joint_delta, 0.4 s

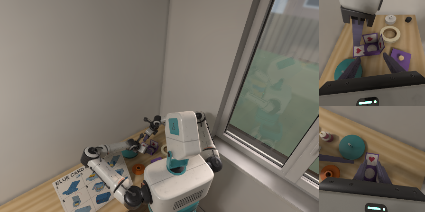R joints 114 19 -125 83 -72 49 26, 596 -62 109, 32 19 -93, 52 -85 0, 36. L joints 106 31 -118 108 -100 29 27, 507 -17 93, 34 -55 -77, -85 -52 0, 87. Torso joints 330. Base. Camera -413 394 1218, 72 -40 -57, -44 -90 7

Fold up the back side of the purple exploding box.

R398378541236568600371500 L452451501444461485522500 B500500500
